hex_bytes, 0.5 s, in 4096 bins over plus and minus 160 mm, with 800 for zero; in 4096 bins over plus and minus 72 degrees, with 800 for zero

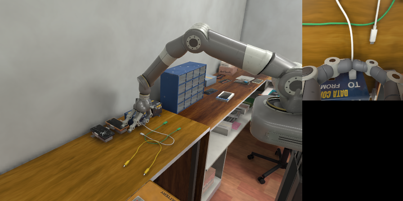R -64 626 1029, -10 99 -3, -69 -10 -71, 0, tips 0 -12 158, 30 126 156, 0 8 161, -30 126 155. Base. Camera 661, 0 41 91, 100 1 0

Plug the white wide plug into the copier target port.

81E81181D800800800FFF8008008008008008008008008008008008007FC800801
